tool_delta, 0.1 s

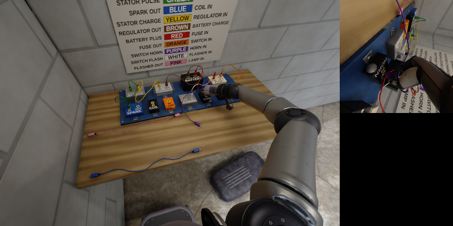R 205 552 597, 2 64 77, -100 -3 5, 2, tips 12 29 104, 13 49 105, 5 38 53, -8 36 47. Base. Head -14 52. Camera 616, 0 78 62, 100 0 0

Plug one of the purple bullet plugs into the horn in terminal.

R504497505483501491498t504521491i505478489m500500500r500500499 B500500500
